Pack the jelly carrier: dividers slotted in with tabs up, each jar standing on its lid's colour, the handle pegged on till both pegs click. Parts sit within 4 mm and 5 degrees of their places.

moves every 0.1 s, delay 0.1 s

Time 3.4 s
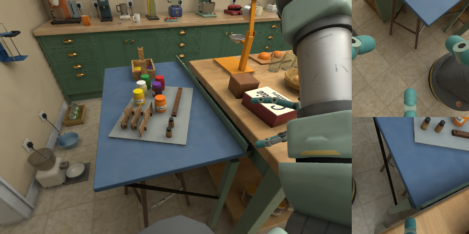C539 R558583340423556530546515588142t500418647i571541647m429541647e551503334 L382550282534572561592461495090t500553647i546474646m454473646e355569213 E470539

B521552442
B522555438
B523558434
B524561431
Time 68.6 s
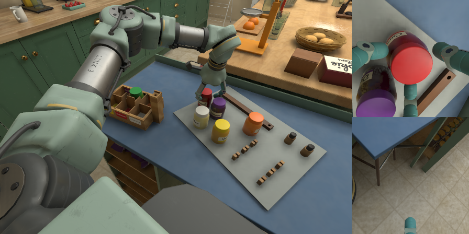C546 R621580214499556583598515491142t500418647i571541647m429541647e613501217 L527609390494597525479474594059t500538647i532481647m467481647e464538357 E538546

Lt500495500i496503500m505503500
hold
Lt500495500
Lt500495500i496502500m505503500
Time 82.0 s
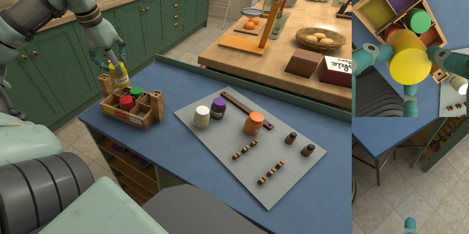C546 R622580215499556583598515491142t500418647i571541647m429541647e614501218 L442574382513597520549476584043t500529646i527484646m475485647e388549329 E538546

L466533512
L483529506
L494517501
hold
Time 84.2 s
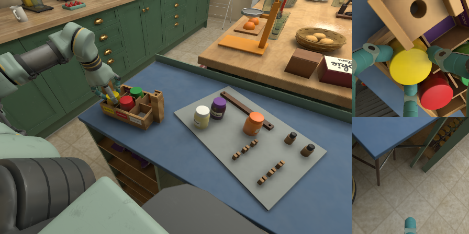C546 R622580215499556583598515491142t500418647i571541647m429541647e614501218 L434608385511598516550480584043t500529646i526484646m475486647e382559322 E538546

Lm520511491
L499500500t500490497i486509494m515509493
Lt500497499i495503498m505503498
L499499499t500501500i501500500m499500500
L499497499t500502500i502499500m498499500
L500494499t500503500i503498500m497498500
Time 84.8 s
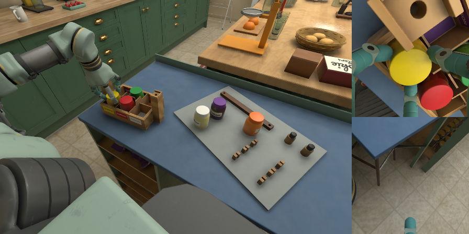C546 R622580215499556583598515491142t500418647i571541647m429541647e614501218 L434608385511598516550480584047t500531646i528483646m473485647e382559322 E538546

L501484499t500504500i504498500m497498500
L503472499t500505500m495497500
L511456498501500501500i503499500m496498500
L522446497502499502500t500503500
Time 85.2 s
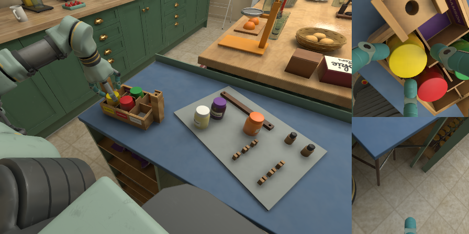C546 R622580215499556583598515491142t500418647i571541647m429541647e614501218 L435603385511598516550480584055t500535646i531481646m469482647e383558322 E538546

L541448495506499504500
L557457493510498505500
L569474491514499504500e531465529
L575486490517499502500
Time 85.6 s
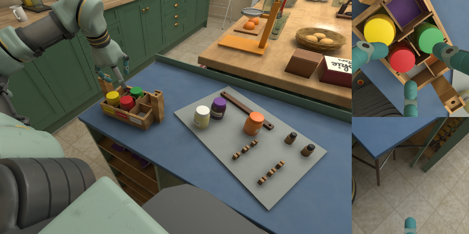C546 R622580215499556583598515491142t500418647i571541647m429541647e614501218 L449587384507597524550476583059t500537646i532481646m467481647e388550329 E538546

L576495490518499498500
L577499490517500495500
L576500491512500492500
L577500492507501490500
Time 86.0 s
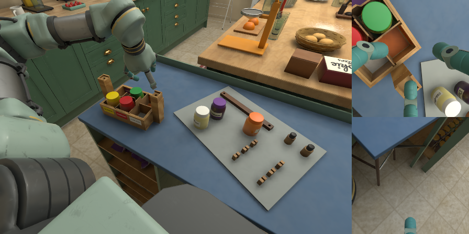C546 R622580215499556583598515491142t500418647i571541647m429541647e614501218 L478585381509589545548457576059t500537646i532481646m467481647e404538342 E538546

L577499493500501490500
L577499493494502492500e562484527
L577498494486502496500e570482525
L577498494481501500500
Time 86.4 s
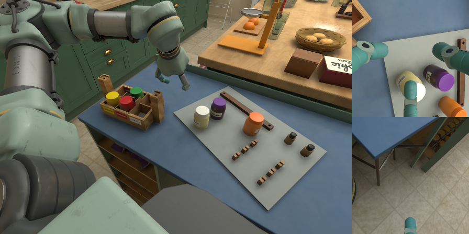C546 R622580215499556583598515491142t500418647i571541647m429541647e614501218 L505585378517590541546456578059t500537646i532481646m467481647e425531351 E538546

L577501495476500505500
L575508495474500509500
L564521496476500511500
L550533497479500511500
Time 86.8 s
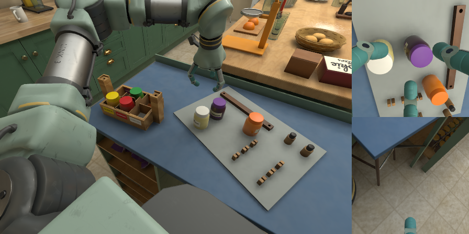C546 R622580214499556583598515491142t500418647i571541647m429541647e614501217 L530588376508599513548485586059t500537646i532481646m467481647e456528356 E538546

L529536498486500509500
L513531499
L502518499498500502500
hold
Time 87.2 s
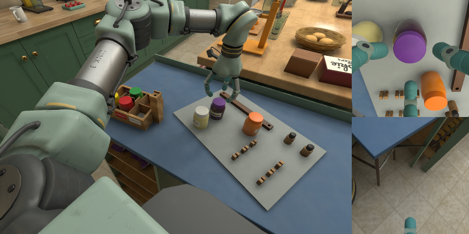C546 R621580214499556583598515491142t500418647i571541647m429541647e613501217 L538599375500600500549500587059t500537646i532481646m467481647e469533355 E538546

hold
L499499500
hold
L499500500
L499507500
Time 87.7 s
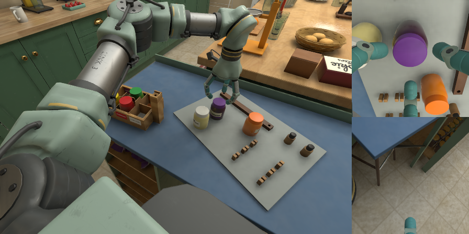C546 R621580214499556583598515491142t500418647i571541647m429541647e614501217 L538600375500600500549500587059t500537646i532481646m467481647e470534356 E538546

L498514500
L498520499
L499518499
L499512499
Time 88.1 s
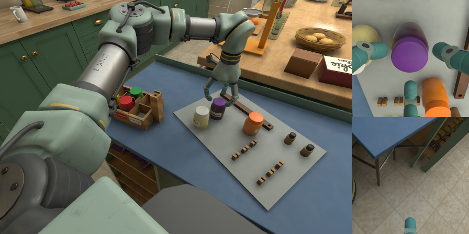C546 R621580214499556583598515491142t500418647i571541647m429541647e614501217 L538605375500600500549500587059t500537646i532481646m467481647e470538356 E538546

hold
hold
hold
Lt500497501i497502501m504502500
Lt500496501m505502500
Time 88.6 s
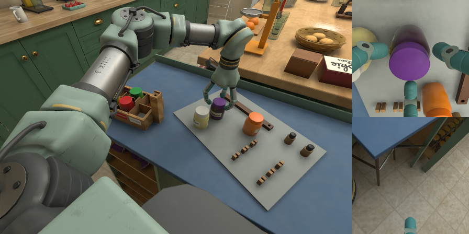C546 R621580214499556583598515491142t500418647i571541647m429541647e614501217 L538608375500600500549500587059t500537646i532481646m467481647e470539356 E538546

Lt500496500i496502500m505502500
Lt500494500i495503500m505503500
Lt500494500i495503500m505503500
Lt500495500i495503500m505503500
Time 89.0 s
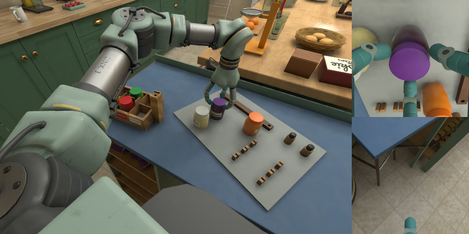C546 R621580214499556583598515491142t500418647i571541647m429541647e614501217 L538608375500600500549500587049t500533647i529483647m472484647e470539356 E538546

Lt500494500i499500500m501500500
Lt500496499i494503498m506503498
Lt500490496i487508494m513508494
Lt500485493i480512490m521512490
L499497499t500485493i479513490m521513490
